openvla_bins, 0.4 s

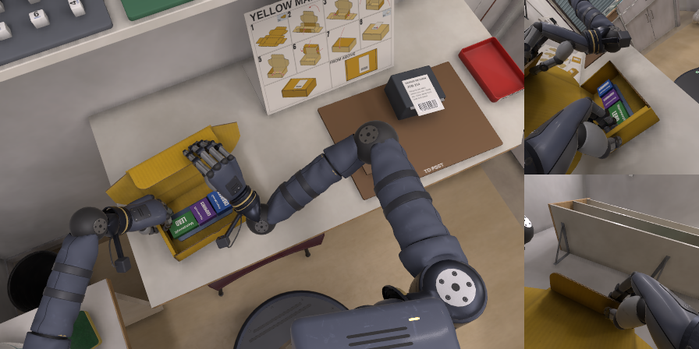R -159 -43 936, -75 -61 26, -2 -38 -92, 1, tips 15 40 124, 20 56 126, 4 56 125, -13 55 122, -28 55 109. L -251 129 1041, -1 34 94, -85 49 -18, 8, tips 16 -32 125, 23 -55 126, 4 -55 125, -12 -55 122, -27 -53 110. Base. Camera 1945, 0 -35 -94

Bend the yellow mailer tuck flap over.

139 135 102 54 178 121 75 128 117 128 129 139 127 128 139 128 128 140 128 128 141 128 128 127 122 126 129 126 83 127 134 127 127 116 127 128 118 128 128 119 127 128 114 128 128 128 128
